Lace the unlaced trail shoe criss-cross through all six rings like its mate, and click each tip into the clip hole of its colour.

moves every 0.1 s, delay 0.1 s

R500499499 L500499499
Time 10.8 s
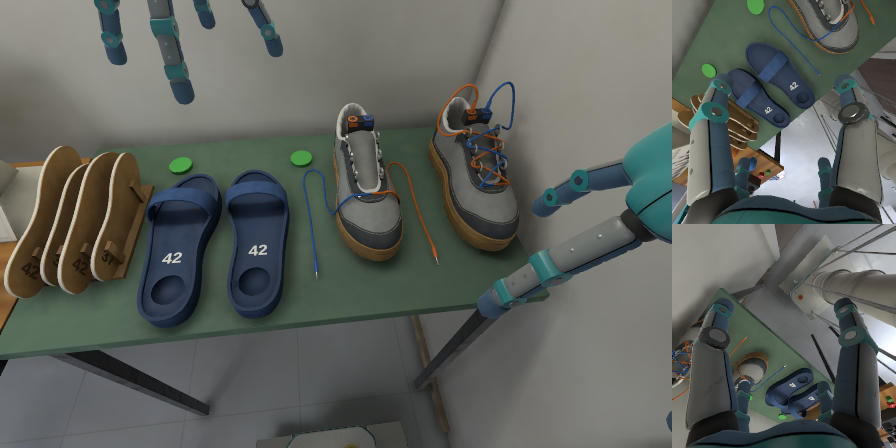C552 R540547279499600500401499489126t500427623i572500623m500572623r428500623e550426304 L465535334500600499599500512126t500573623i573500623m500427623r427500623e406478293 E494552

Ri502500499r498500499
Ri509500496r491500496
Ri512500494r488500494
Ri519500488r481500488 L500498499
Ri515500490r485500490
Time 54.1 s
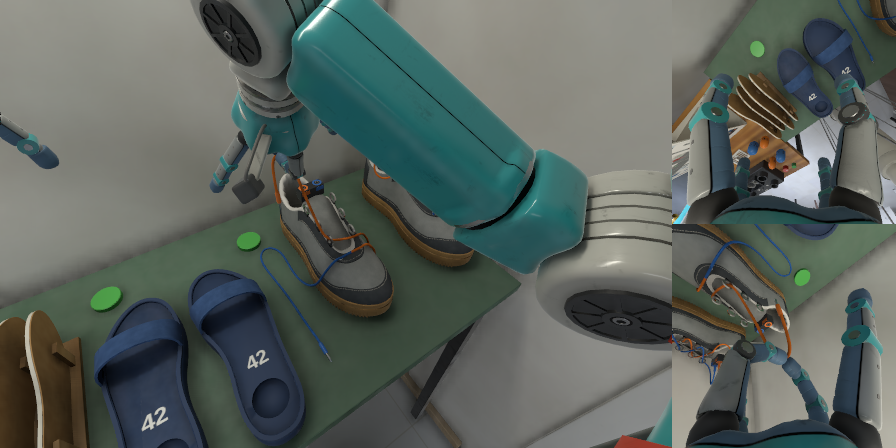C544 R480552343484584552448448568000t500495613i584500618m500507613r421500620e548541291 L421537303500600499580500559126t500573623i573500623m500427623r427500623e391480238 E464544

R490451509506496514500
R491455508506497513500
R492461507505497511500
R493469505503498507500
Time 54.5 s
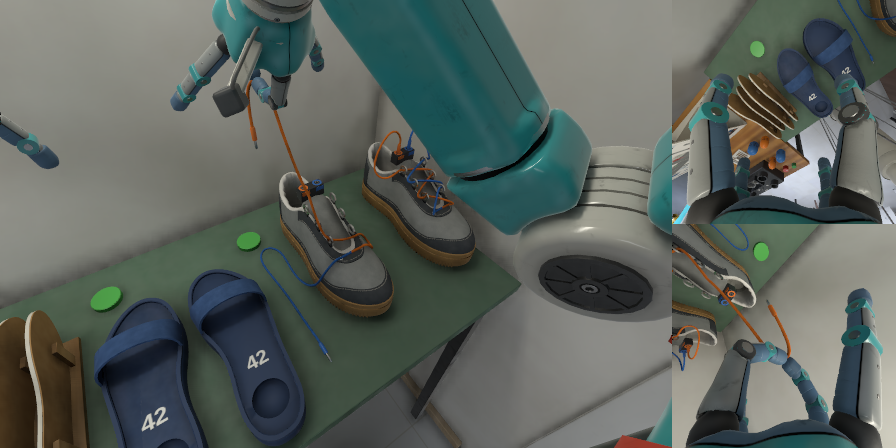C544 R476532347465574558457433561000t500495613i584500618m500507613r421500620e545539295 L421537303500600499580500559126t500573623i573500623m500427623r427500623e391480238 E464544

R494477503502499504500
R496487501
hold
hold
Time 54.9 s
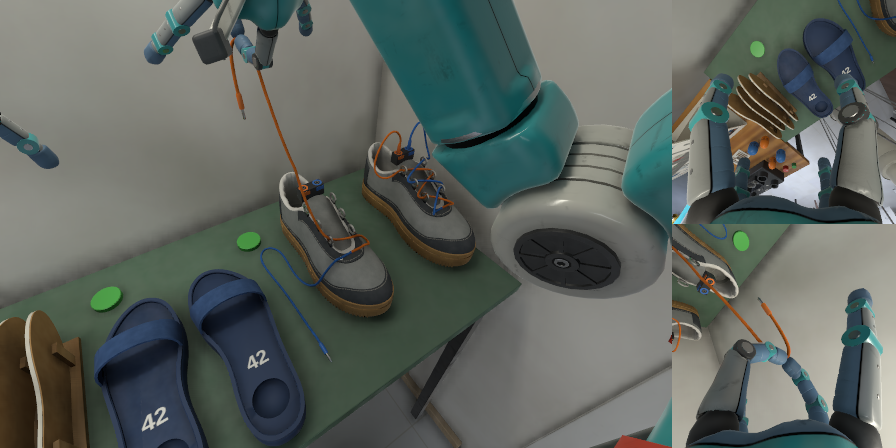C544 R473524349460571558460429558000t500495613i584500618m500507613r421500620e541537298 L421537303500600499580500559126t500573623i573500623m500427623r427500623e391480238 E464544

hold
R501499499
hold
hold
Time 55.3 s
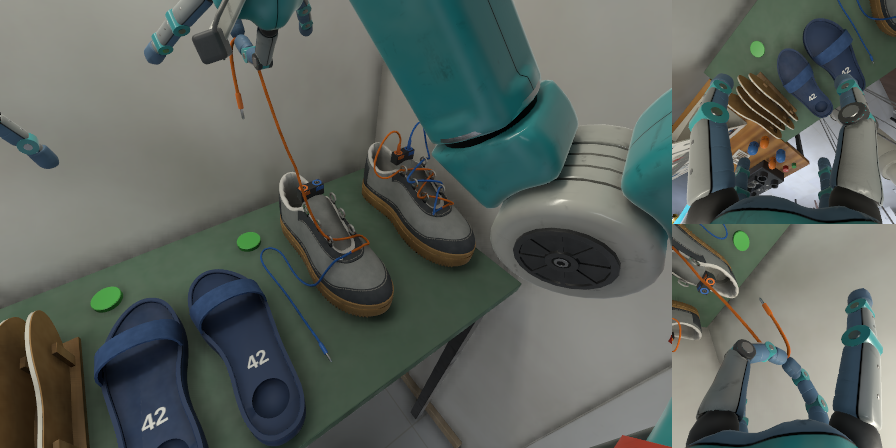C544 R473524349460571559460429558000t500495613i584500618m500507613r421500620e541537298 L421537303500600499580500559126t500573623i573500623m500427623r427500623e391480238 E464544

hold
hold
hold
hold
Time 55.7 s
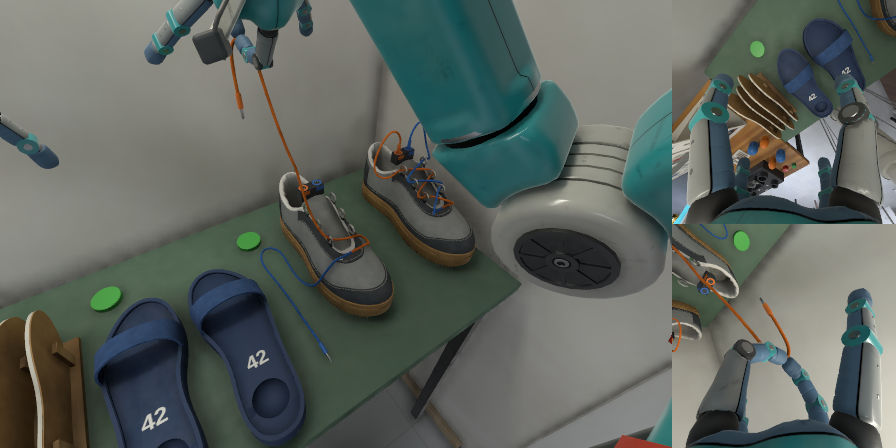C544 R473524349460571559460429558000t500495613i584500618m500507613r421500620e541537298 L421537303500600499580500559126t500573623i573500623m500427623r427500623e391480238 E464544

hold
hold
R502506496499494496500
R504514492499487491500e514501506
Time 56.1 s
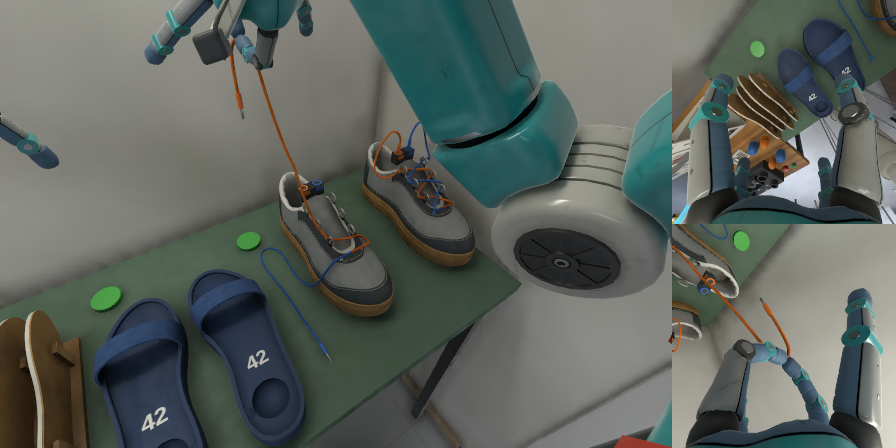C544 R473524349460571558459430558000t500495613i584500618m500507613r421500620e541537298 L421537303500600499580500559126t500573623i573500623m500427623r427500623e391480238 E464544

R505518490499484489500e517501507
R506518489499484490500
R506517489499485490500
R506516489499485489500
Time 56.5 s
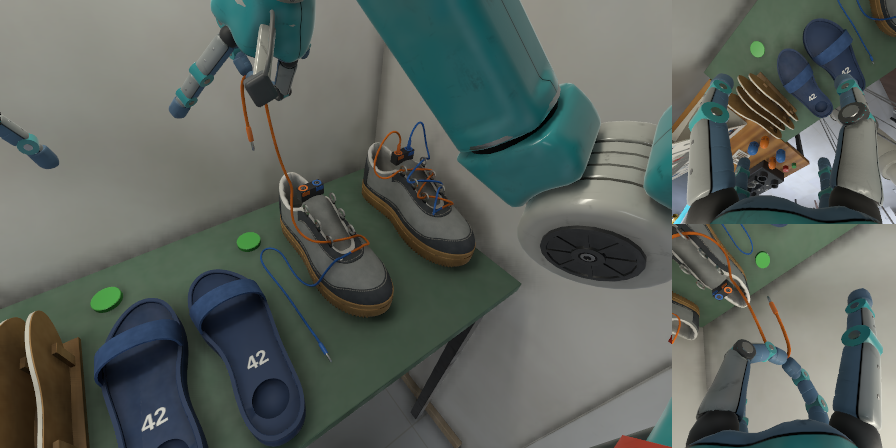C544 R475533344459578548437439547000t500495613i584500618m500507613r421500620e548538300 L421537303500600499580500559126t500573623i573500623m500427623r427500623e391480238 E464544

R507516489499484489500
R507516488498484490500
R508515488498485490500
R508515488499485489500
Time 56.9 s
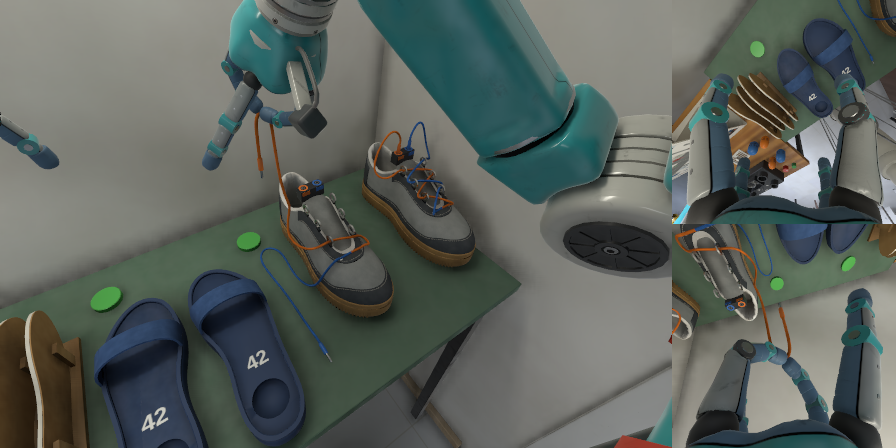C544 R478540339463585537418451531000t500495613i584500618m500507613r421500620e553538302 L421537303500600499580500559126t500573623i573500623m500427623r427500623e391480237 E464544

R508515488499484489500
R508515488499484489500
R508515488499484489500
R508515488499485490500
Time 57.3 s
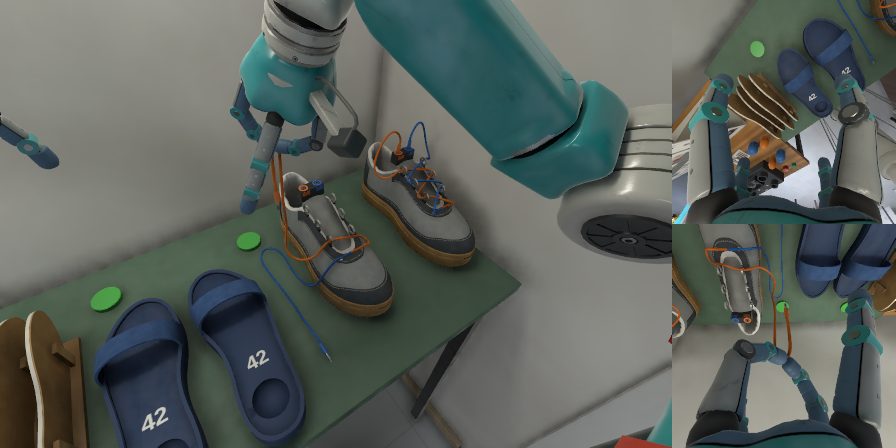C544 R482548334470591527407466511000t500495613i584500618m500507613r421500620e557537305 L421537303500600499580500559126t500573623i573500623m500427623r427500623e391480238 E464544

R508515487499485490500
R509515487499484489500
R509514488499484489500
R508514488498485490500
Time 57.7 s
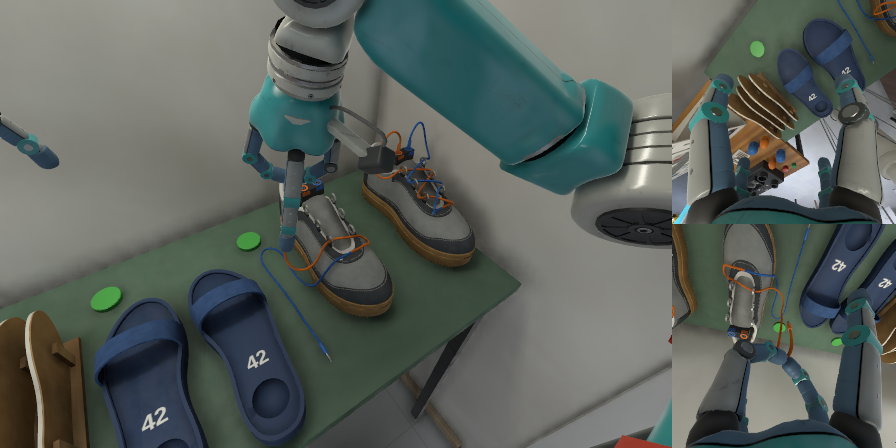C544 R485555329479596520402481488000t500495613i584500618m500507613r421500620e560536307 L421537303500600499580500559126t500573623i573500623m500427623r427500623e391480238 E464544

R508514487498485490500
R509514486499485490500
R513515482498488492500
R517516478497492495500
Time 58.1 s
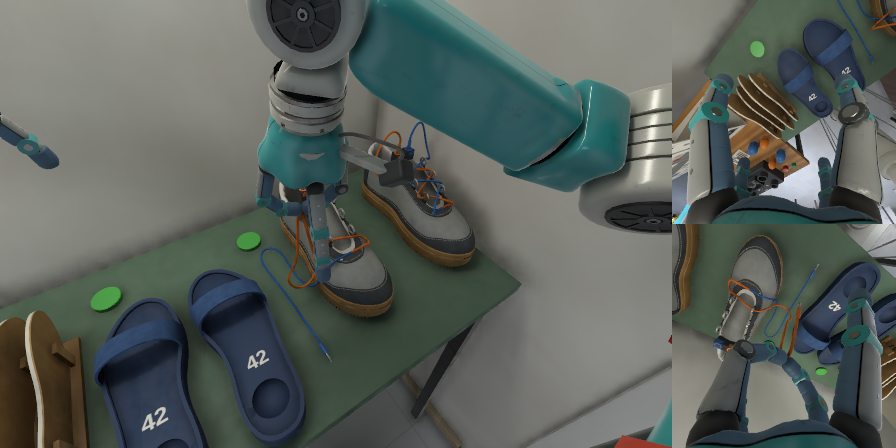C544 R489562323490598514406495467000t500495613i584500618m500507613r421500620e562534309 L421537303500600499580500559126t500573623i573500623m500427623r427500623e391480238 E464544

R518518476497494497500
R517520476497494498500
R516522478497494498500
R515524480497494497500
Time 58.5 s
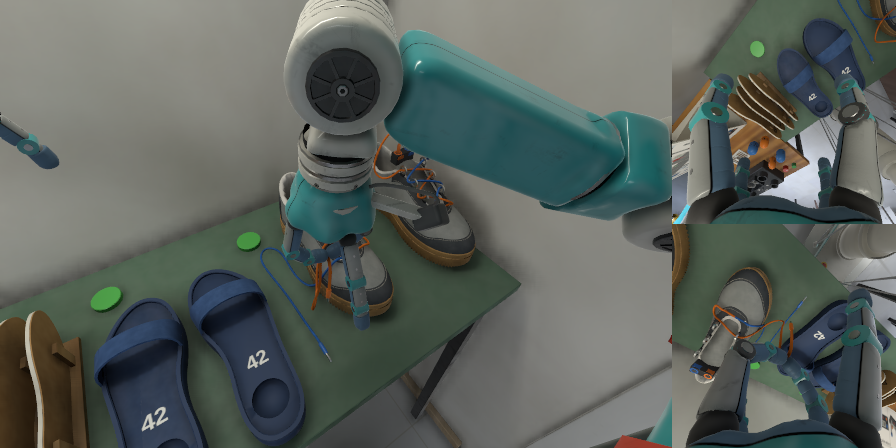C544 R497570313493599509409498458000t500495613i584500618m500507613r421500620e569537305 L421537303500600499580500559126t500573623i573500623m500427623r427500623e391480238 E464544

R513526482496494497500
R511527484496494497500e511504488
R510529486497494497500e509504489
R508528489497494498500
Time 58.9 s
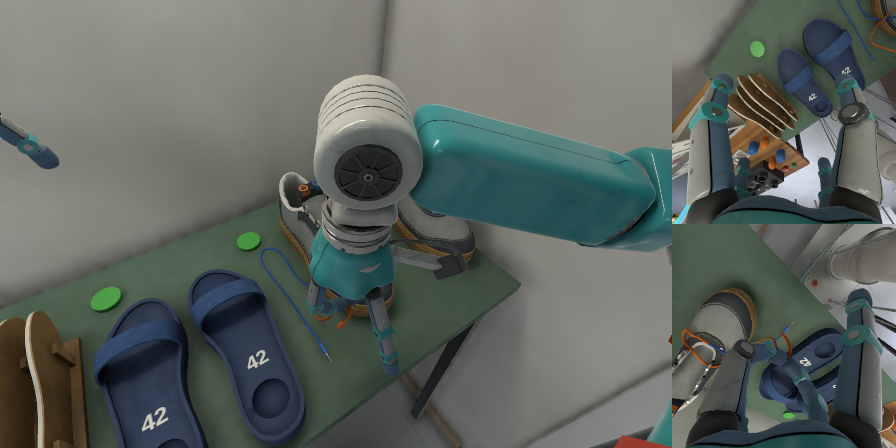C544 R502582306497600503414499450000t500495613i584500618m500507613r421500620e575538300 L421537303500600499580500559126t500573623i573500623m500427623r427500623e391480238 E464544

R505524493498495498500
R502519497498496499500
R498514503
R494511509
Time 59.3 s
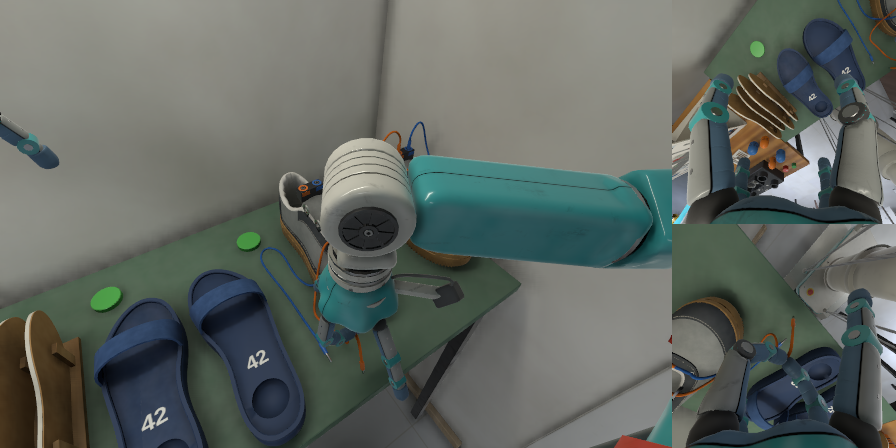C544 R504593303500600500417500444000t500495613i584500618m500507613r421500620e576539298 L421537303500600499580500559126t500573623i573500623m500427623r427500623e391480238 E464544

R491510512
R491511512
R493512511
R493513510
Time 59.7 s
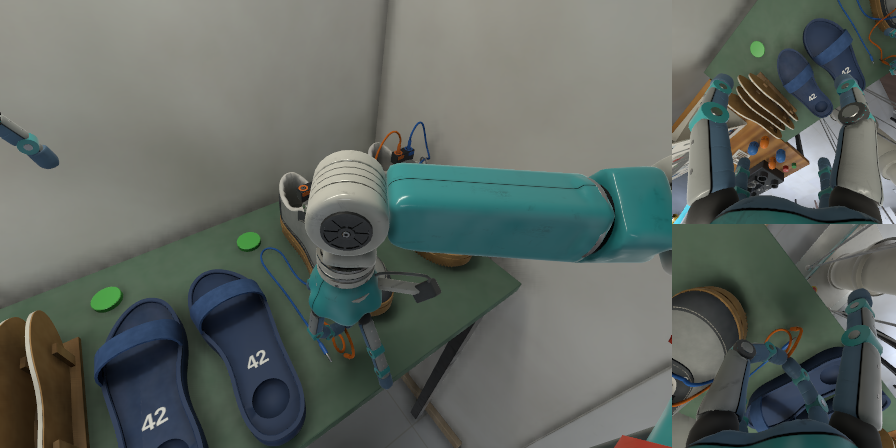C544 R500598308500600500417500444000t500495613i584500618m500507613r421500620e573539300 L421537303500600499580500559126t500573623i573500623m500427623r427500623e391480238 E464544

R494514510
R495514509
R495514507
R496512505
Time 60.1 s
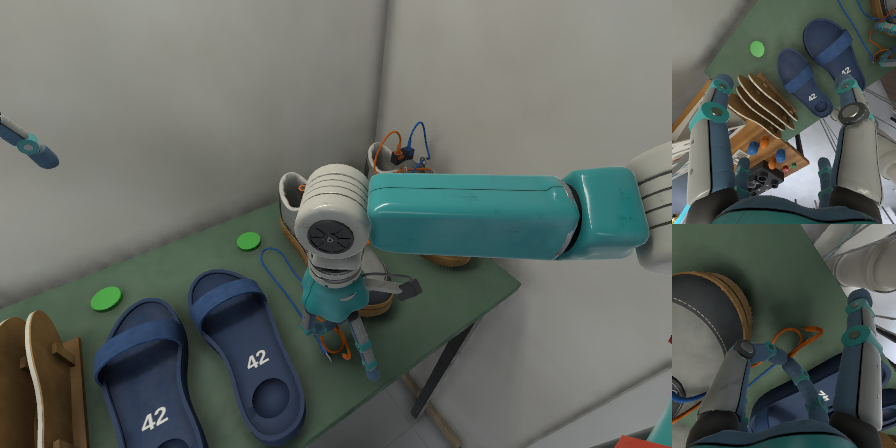C544 R498605313500600500417500444000t500495613i584500618m500507613r421500620e569539301 L421537303500600499580500559126t500573623i573500623m500427623r427500623e391480238 E464544

R498506503t500503496i503500498m500495495r496500498
Rt500496498i508500495m500502498r489500493
Rt500492498i508500494m500507498r485500490
Rt500491499i507500495m500508499r487500490
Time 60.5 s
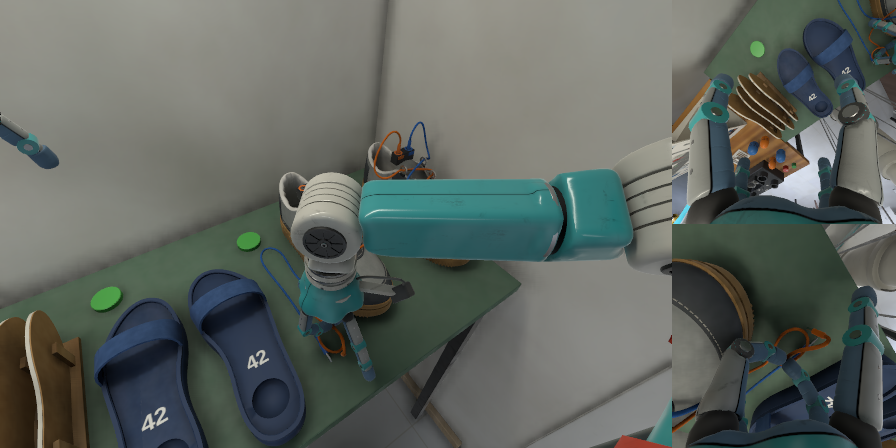C544 R497608314500600500417500444001t500493611i589500615m500507611r414500617e567539301 L421537303500600499580500559126t500573623i573500623m500427623r427500623e391480238 E464544

hold
Rt500498500i504500496
Rm500501501
R501497499i503500497
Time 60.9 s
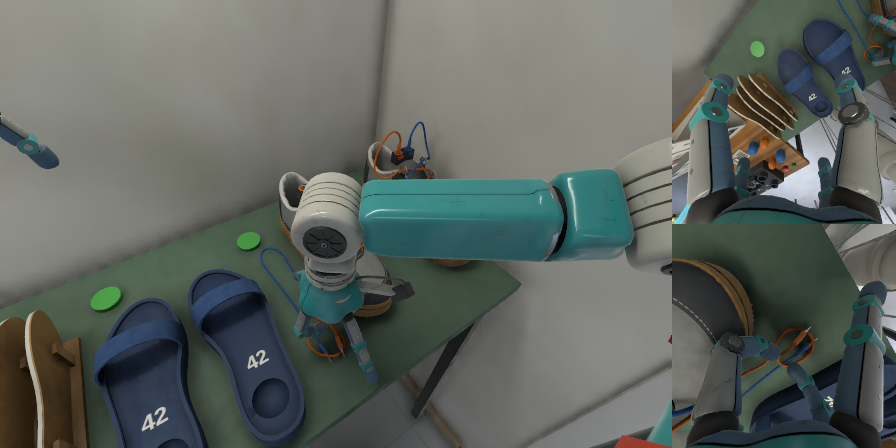C544 R497607314500600500417500444015t500486611i591500613m500514611r404500609e567539301 L421537303500600499580500559126t500573623i573500623m500427623r427500623e391480238 E464544

R501487498i503500498
R502476497
R505468494
R508466489i504500496
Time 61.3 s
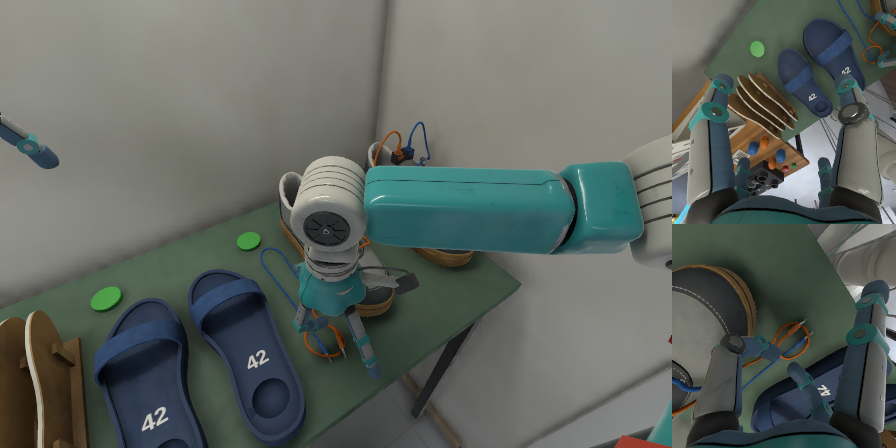C544 R497601313500600500417500444015t500486611i593500612m500514611r404500608e568538302 L421537303500600499580500559126t500573623i573500623m500427623r427500623e391480238 E464544

R512469482i503500497
R514476478
R510486485
hold
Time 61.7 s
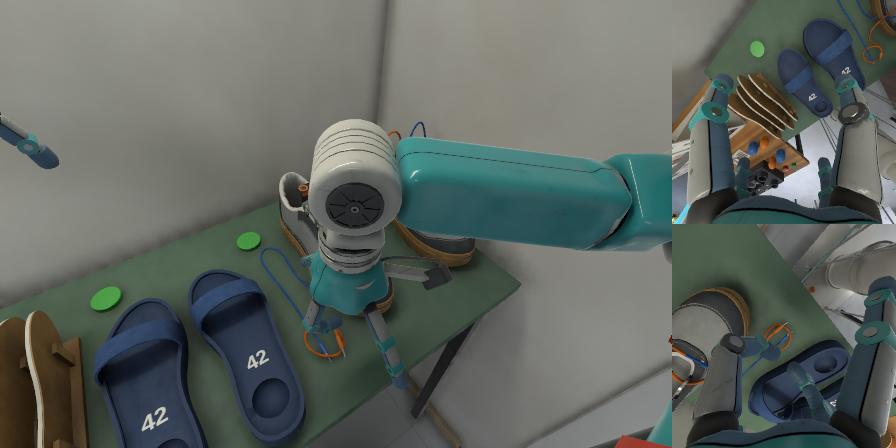C544 R502589306499600500417500444015t500486611i596500609m500514611r404500608e574538301 L421537303500600499580500559126t500573623i573500623m500427623r427500623e391480238 E464544

R500498499
hold
hold
hold
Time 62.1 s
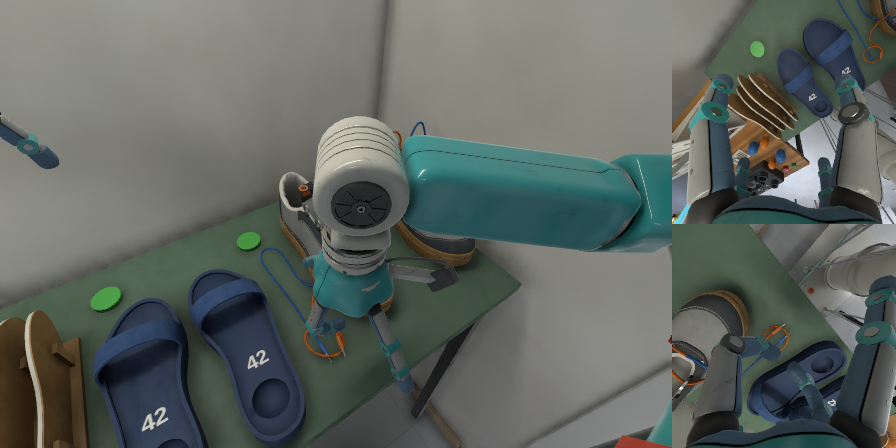C544 R502589306500600500417500444015t500486611i596500608m500514611r404500608e575538301 L421537303500600499580500559126t500573623i573500623m500427623r427500623e391480238 E464544

hold
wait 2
R500499500500502500500
R500499500500504500500
R501499499500507500500
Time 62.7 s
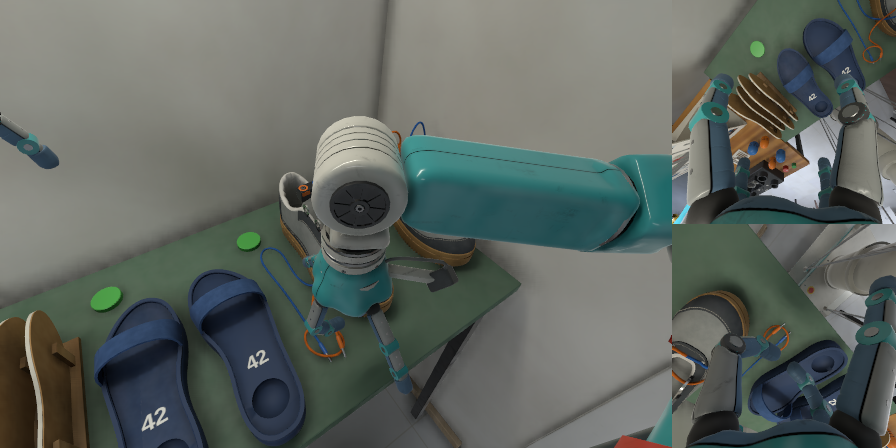C544 R502589306500600500416500445015t500486611i596500608m500514611r404500608e575538301 L421537303500600499580500559126t500573623i573500623m500427623r427500623e391480238 E464544

R501499499500510500500e500501499
R500499500500513500500
R500498501500516500500e499500501
R501498500500518500500e500499501
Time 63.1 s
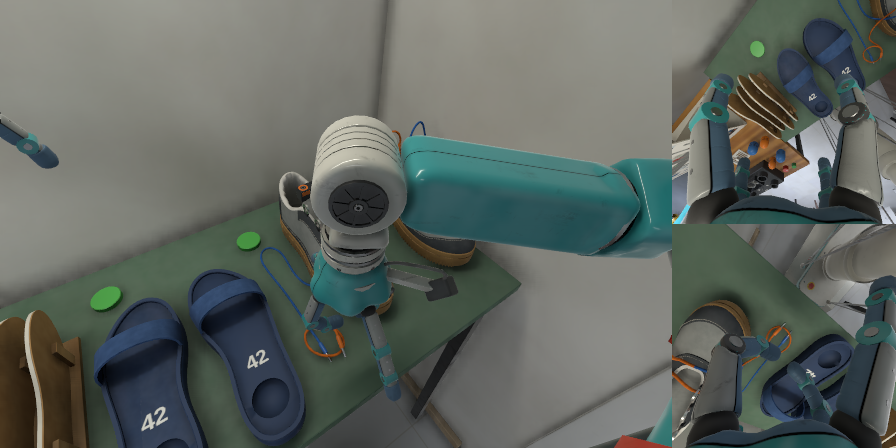C544 R502589306500600500408500460015t500486611i596500608m500514611r404500608e574538300 L421537303500600499580500559126t500573623i573500623m500427623r427500623e391480238 E464544

R500498500500521500500e500499501
R500499499500524500500e499500500
R500499500500526500500e499500500
R500499500500528500500e499500500
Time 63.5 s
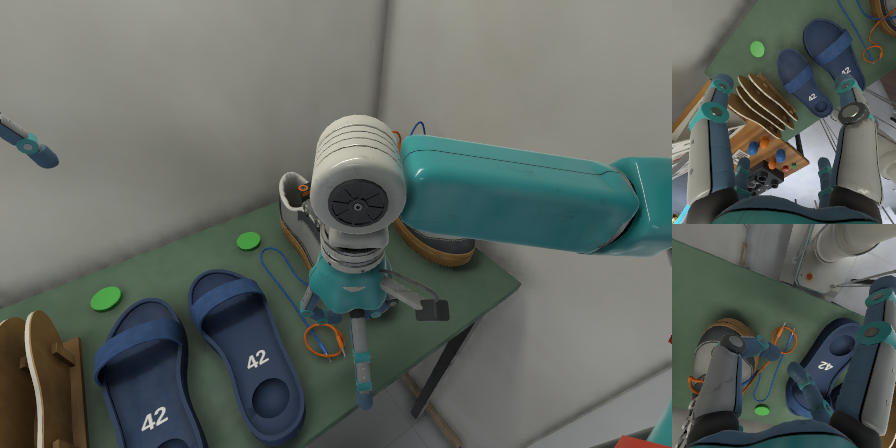C544 R502589306500600500400500492015t500486611i596500608m500514611r404500608e574538300 L421537303500600499580500559126t500573623i573500623m500427623r427500623e391480238 E464544

R500498500500530500500e499500500
R500498500500531500500e499501499
R500498500500532500500e499501499
R500499500500534499500e499500500
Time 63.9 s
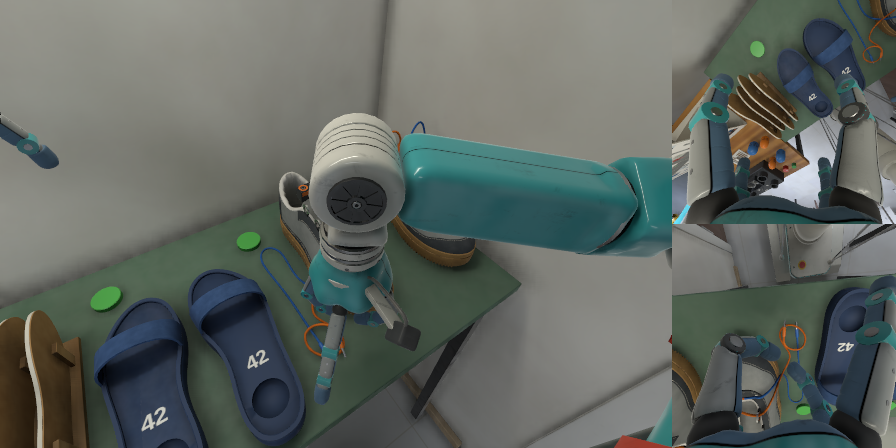C544 R502588306500600500407500536015t500486611i596500608m500514611r404500608e574538300 L421537303500600499580500559126t500573623i573500623m500427623r427500623e391480238 E464544

R500499500500535500500e498500500
R499499500500536500500e499500500
R500498500500536500500e499500499
R500498500500536500500e499500499
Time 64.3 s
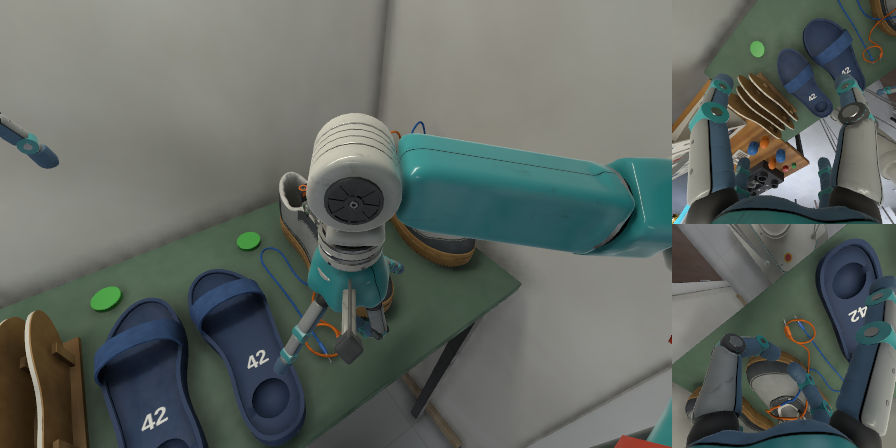C544 R502588306500600500438500578015t500486611i596500608m500514611r404500608e574539300 L421537303500600499580500559126t500573623i573500623m500427623r427500623e391480238 E464544

R500498500500537500500e499501500
R499499500500536500500e499501500
R499498500500535500500e499500500
R500498500500535500500e499500500
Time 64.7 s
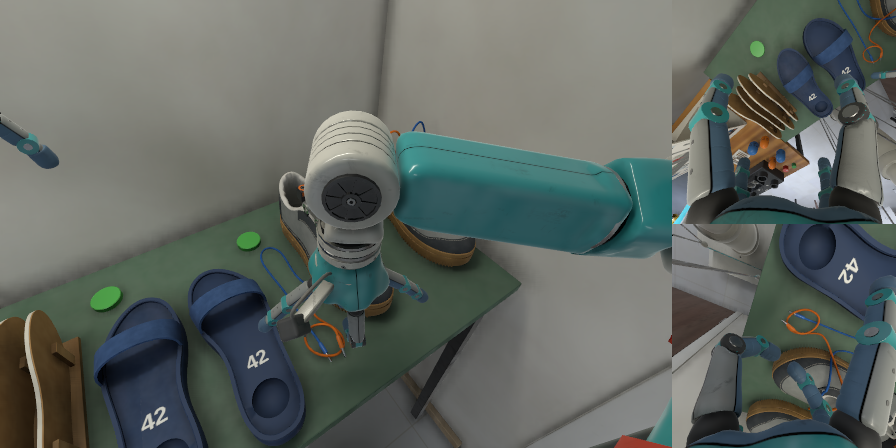C544 R501588307500600500487500599015t500486611i596500608m500514611r404500608e573539300 L421537303500600499580500559126t500573623i573500623m500427623r427500623e391480238 E464544

R500499500500534500500e500500499
R500499500500532500500e500500499
R500498500500530500500e500500500
R500498500500528500500e500501500
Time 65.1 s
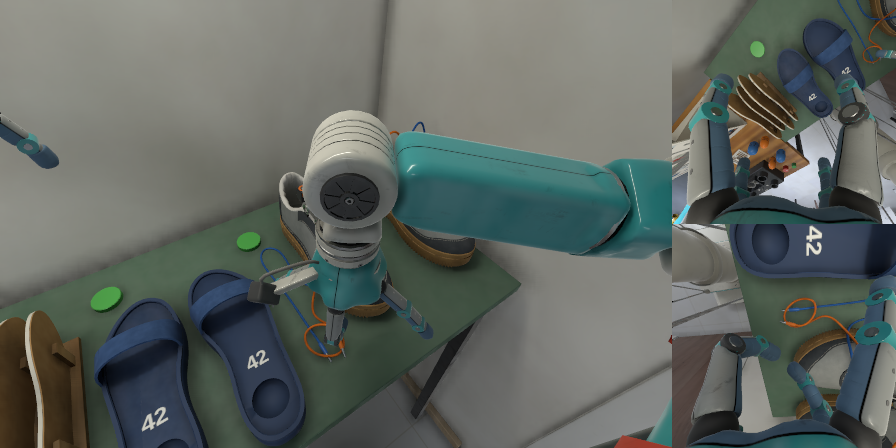C544 R501588307500600500536500593015t500486611i596500608m500514611r404500608e573539300 L421537303500600499580500559126t500573623i573500623m500427623r427500623e391480238 E464544

R500498500500526500500e499500500
R500499500500525500500e499500500
R500499500500522500500e499500500
R500499499500519500500e499500500
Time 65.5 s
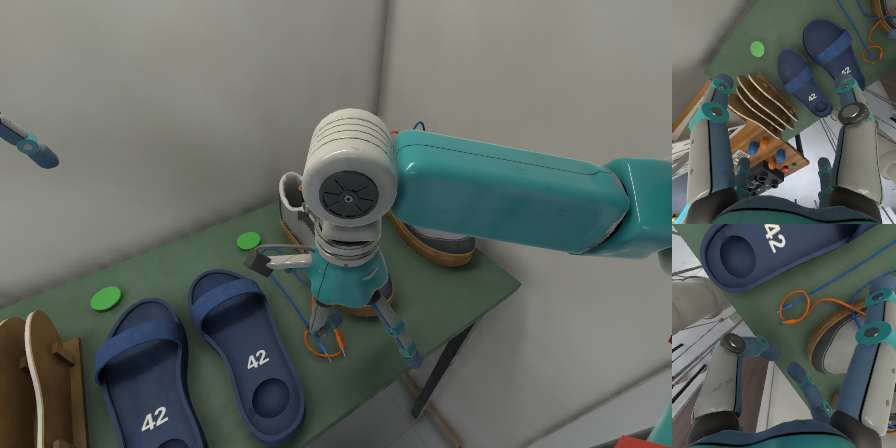C544 R501588307500600500569500573015t500486611i596500608m500514611r404500608e573539300 L421537303500600499580500559126t500573623i573500623m500427623r427500623e391480238 E464544

R500498499500517500500e499500500
R500499500500514500500
R500499500501511500500e500500500
R501499499501508500500
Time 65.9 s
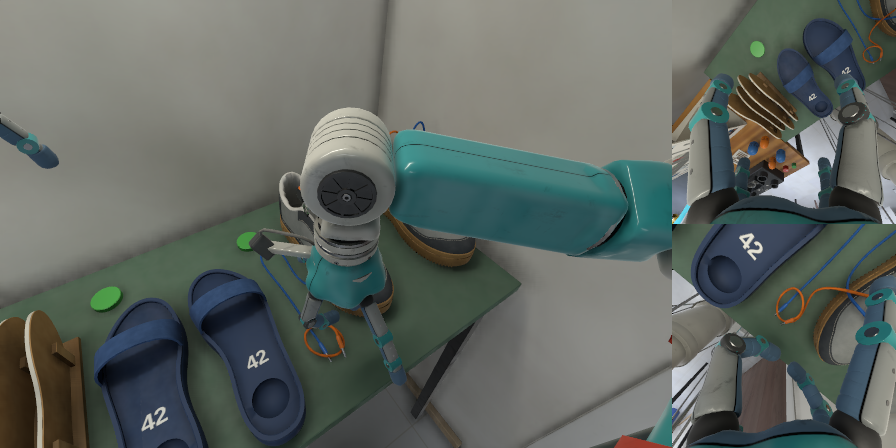C544 R501588307500600500584500554015t500486611i596500608m500514611r404500608e573539299 L421537303500600499580500559126t500573623i573500623m500427623r427500623e391480238 E464544

R501498500500505500500
hold
R500499499
hold
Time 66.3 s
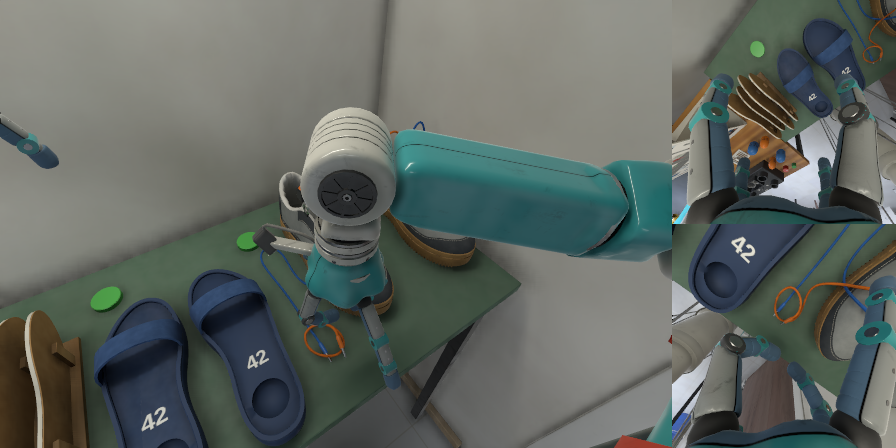C544 R501588307500600500587500549015t500486611i596500608m500514611r404500608e573539299 L421537303500600499580500559126t500573623i573500623m500427623r427500623e391480238 E464544

hold
R501501500
R501511500
R500522500
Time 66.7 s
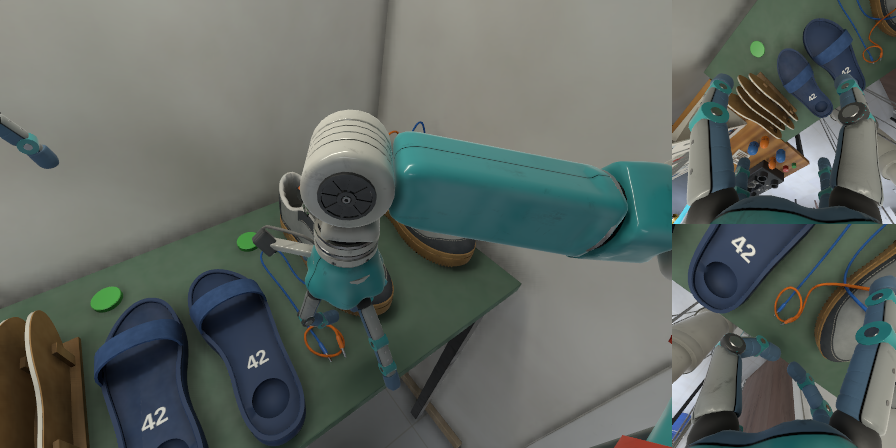C544 R501589307500600500587500549015t500486611i596500608m500514611r404500608e572539299 L421537303500600499580500559126t500573623i573500623m500427623r427500623e391480238 E464544

R500528499e499502497
R500528499e499501497
R501524500e498501496
R500518500e498502496
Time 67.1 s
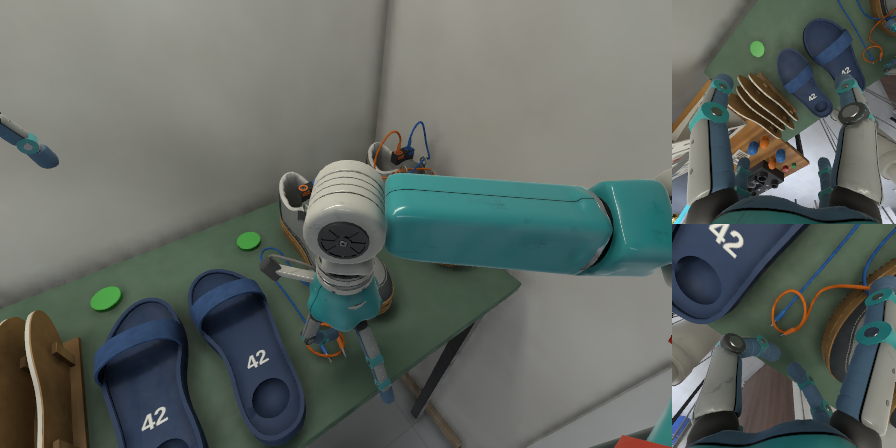C544 R501601307500600500587500549015t500486611i596500608m500514611r404500608e572540297 L421537303500600499580500559126t500573623i573500623m500427623r427500623e391480238 E464544

R500509499e499501498
R500502499
R501499500
hold
hold
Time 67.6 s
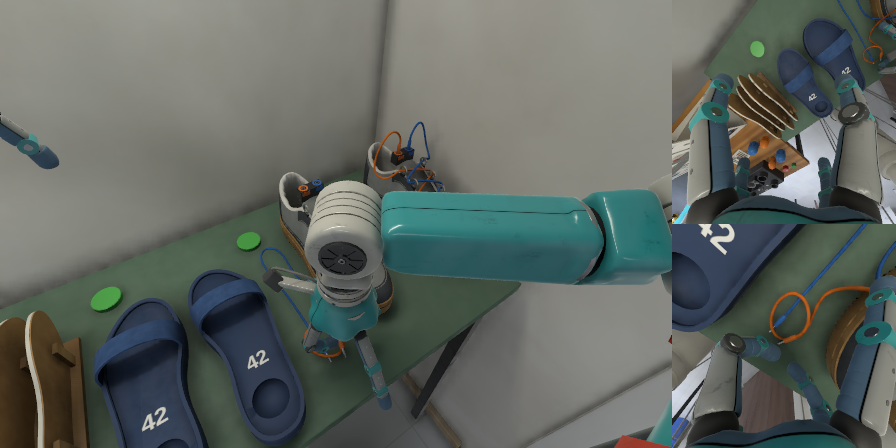C544 R501605307500600500587500549015t500486611i596500608m500514611r404500608e571540296 L421537303500600499580500559126t500573623i573500623m500427623r427500623e391480238 E464544

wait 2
R499502502501499501500t500501500m500499500
R499506505503498502500
R499508506503498502500
R499508506503498501500
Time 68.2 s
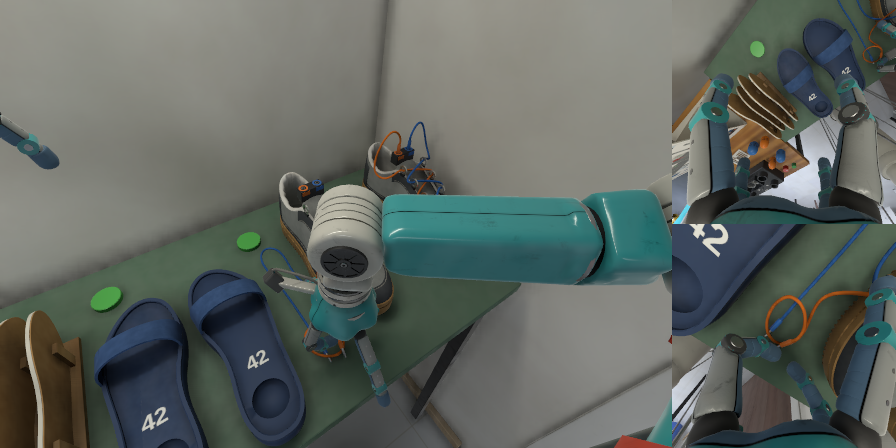C544 R500607309498600502586500551014t500487611i596500608m500514611r404500608e572540296 L421537303500600499580500559126t500573623i573500623m500427623r427500623e391480238 E464544

R498509504
R499509503
R500507501
R500504500500500501500
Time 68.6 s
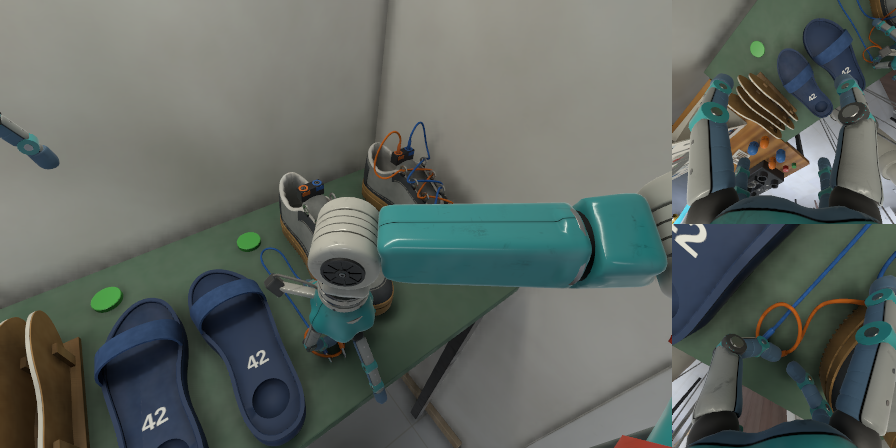C544 R500611311498600504585499552013t500487611i596500608m500513611r404500608e571541296 L421537303500600499580500559126t500573623i573500623m500427623r427500623e391480238 E464544

R500502499
R500502500
R500501500
hold
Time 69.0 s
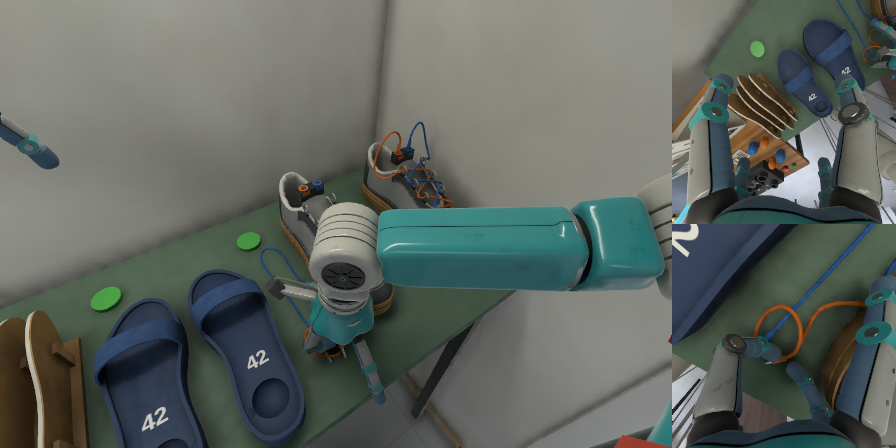C544 R500613311497600504585500552013t500487611i596500608m500513611r404500608e570541296 L421537303500600499580500559126t500573623i573500623m500427623r427500623e391480238 E464544

hold
Rt500505500m500495500
hold
Rt500505500m500494499
Rt500505500m500494499
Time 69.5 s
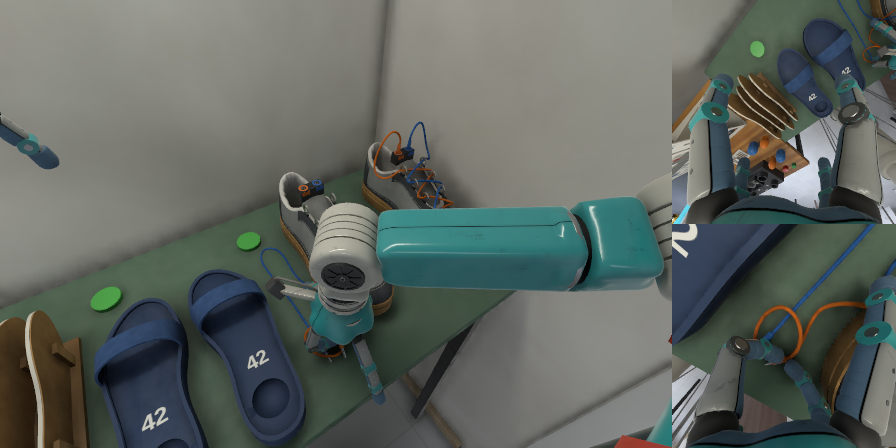C544 R500613311497600504585500552005t500491611i596500608m500510612r404500608e570541296 L421537303500600499580500559126t500573623i573500623m500427623r427500623e391480238 E464544

Rt500505500m500495500
Rt500501498m500498498
Rt500502497i497500503m500495495r503500503
Rt500502496i495500504r505500504
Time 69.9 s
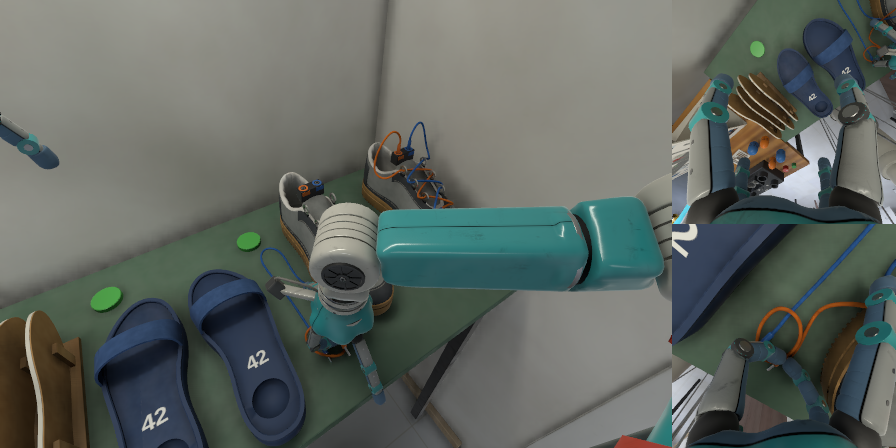C544 R500613311497600504585500552001t500493611i596500608m500508612r404500608e570541296 L421537303500600499580500559126t500573623i573500623m500427623r427500623e391480238 E464544

R500497499t500504497i495500504m500494496r505500504
R501493499i495500504r505500504
R501486499i495500504r505500504
R500478500i495500504r505500504
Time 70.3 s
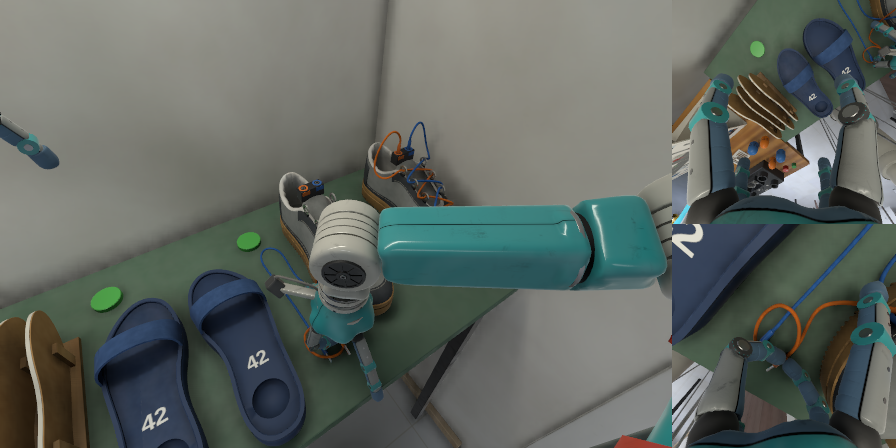C544 R500611311497600504585500552001t500493611i591500613m500508611r409500613e570541296 L421537303500600499580500559126t500573623i573500623m500427623r427500623e391480238 E464544

R499473501i494500504r506500504e503497508
R499472501i495500503r506500504e503496509
R500479501
R500489500i496500502r504500502
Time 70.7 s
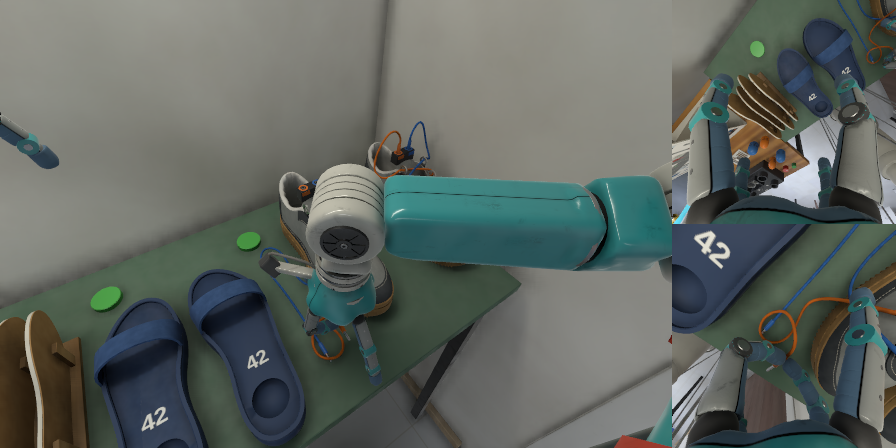C544 R499600311497600504585500552001t500493611i584500618m500508611r416500618e572539299 L421537303500600499580500559126t500573623i573500623m500427623r427500623e391480238 E464544

hold
Ri496500502r502500501
Rr502500501
hold
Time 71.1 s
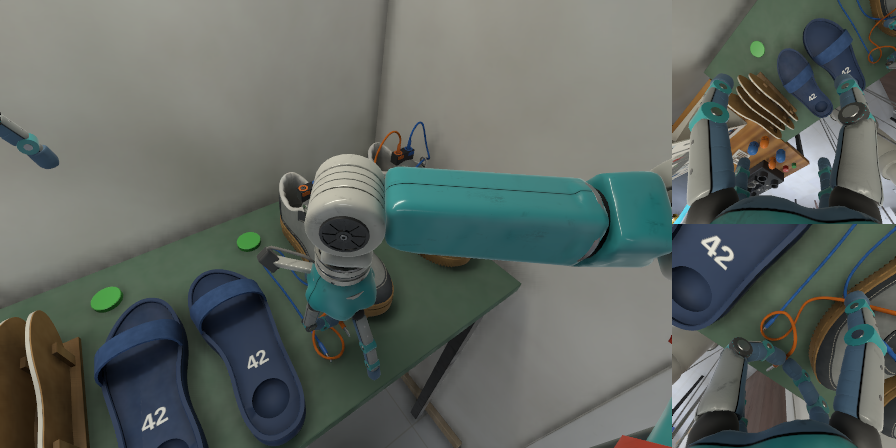C544 R499599311497600504585500552001t500493611i580500620m500508611r419500619e572539299 L421537303500600499580500559126t500573623i573500623m500427623r427500623e391480238 E464544

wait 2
R501487500
R500474501502500501500
R498464503506500504500
R497460506510500506500
